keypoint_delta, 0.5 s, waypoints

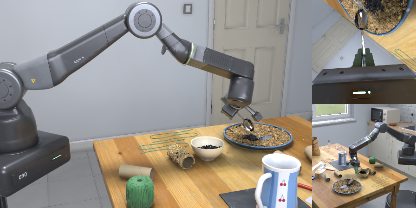R 283 405 1247, 11 52 85, -66 67 -33, 9. Camera 534, -1 29 96, 100 2 0

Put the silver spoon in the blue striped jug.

R529505473475472513482457523
